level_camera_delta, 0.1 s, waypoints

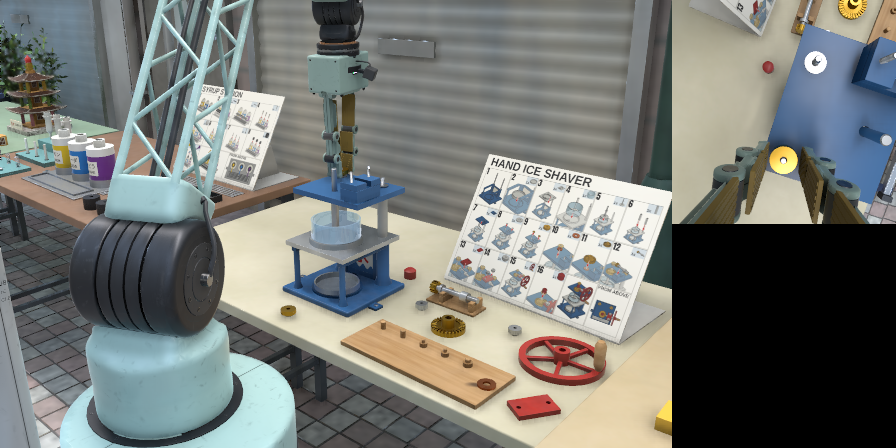R 0 420 1527, 0 100 0, -55 0 -84, 39. Base. Camera 686, -1 35 94, 100 3 0

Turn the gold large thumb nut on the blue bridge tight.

R501501500500457500482 B500500500
